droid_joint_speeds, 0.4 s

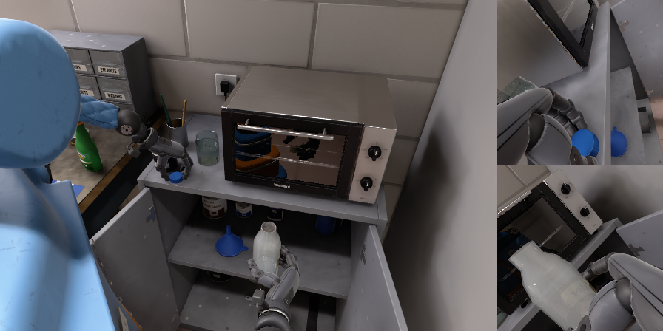R joints 15 13 -45 95 -145 13 -114, 459 91 910, 5 98 -19, 100 -6 -1, 55, tips 17 11 123, 27 81 124, 6 83 124, -16 82 121. L joints 45 98 -72 112 78 -23 8, 391 492 919, 0 0 -100, -97 22 0, 36, tips 17 -20 124, 26 -72 125, 6 -72 125, -15 -71 121. Torso joints 407. Camera 154 -334 1574, 41 69 -60, 86 -52 0

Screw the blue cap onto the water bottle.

[0.00, 0.00, 0.00, 0.00, 0.00, 0.00, 0.00, 0.59, 0.000, 0.000, 0.000, 0.000, 0.000, 0.000, 0.000, 0.000, 0.000, 0.000, 0.000, 0.000, 0.00, 0.00, 0.00, 0.00, 0.00, 0.00, 0.00, 0.82, 0.005, -0.048, -0.012, -0.003, 0.020, -0.005, 0.000, 0.010, -0.004, 0.001, 0.006, 0.000, 0.000]
